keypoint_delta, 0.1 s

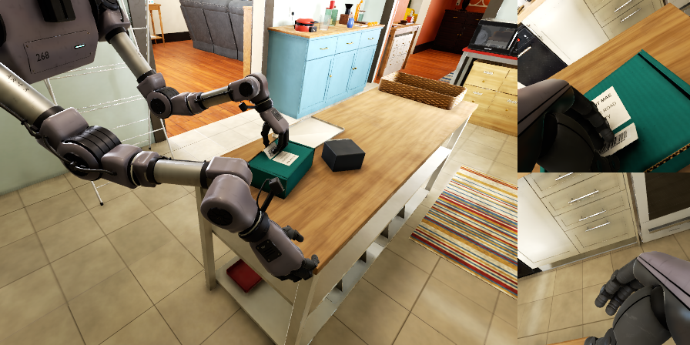R 121 472 382, 56 62 56, 43 36 -83, 34, tips 15 22 124, 23 72 125, 5 72 125, -13 72 122, -33 73 109. L 69 494 840, -7 100 4, -86 -8 51, 14, tips 15 -32 123, 22 -61 124, 5 -62 124, -12 -60 121, -31 -59 109. Base. Camera 592, 3 58 81, 100 -5 0

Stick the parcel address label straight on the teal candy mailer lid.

R500500500501502496497499504t500500500i500500500m500499500r500500500l500499500 L508503495474493515496502502t500509500i501493501m500491501r499493500l498493500 B500500500
